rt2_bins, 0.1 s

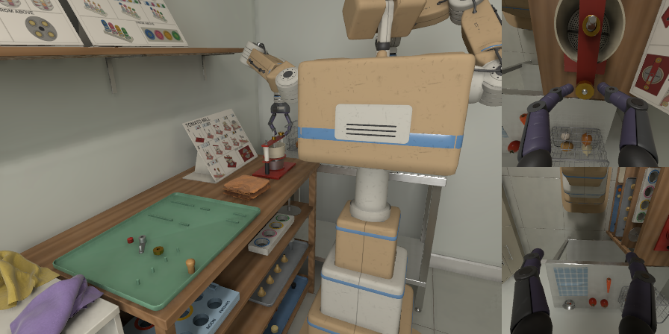R 284 14 329, 0 0 -100, 0 100 0, 126, tips 0 -74 146, 0 74 147. L 384 479 171, 0 0 -100, -13 99 0, 37, tips 0 27 146, 0 -26 147. Base. Camera -999 -111 518, 83 46 -33, 47 -88 -5

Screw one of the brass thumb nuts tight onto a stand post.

0 128 128 128 128 128 128 0 128 128 128 128 128 128 128 128 128 128 129 170 181 128 128 128 128 128 128 128 128 128
